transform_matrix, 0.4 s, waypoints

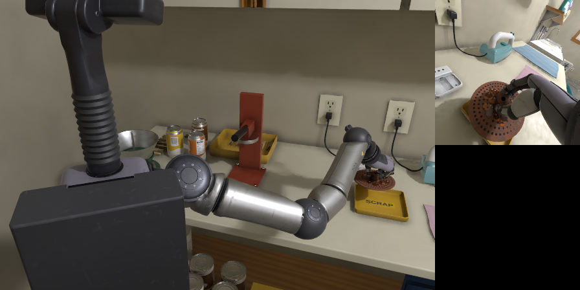R 183 -766 107, 40 -17 -90, -40 -92 0, 19, tips 12 23 105, 21 53 106, 6 55 105, -9 36 47. Base. Camera -572 -48 671, 86 -25 -44, -28 -96 -2
matrix: 0.827 -0.397 0.399 0.183 -0.358 -0.918 -0.171 -0.766 0.434 -0.002 -0.901 0.107; gripper: 0.019; thumb: 0.012 0.023 0.105; index: 0.021 0.053 0.106; middle: 0.006 0.055 0.105; ring: -0.009 0.036 0.047
base: 0.000 0.000 0.000

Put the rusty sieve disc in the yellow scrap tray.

matrix: 0.749 -0.553 0.365 0.162 -0.498 -0.833 -0.242 -0.802 0.438 0.000 -0.899 0.069; gripper: 0.004; thumb: 0.013 0.034 0.102; index: 0.019 0.046 0.104; middle: 0.006 0.050 0.103
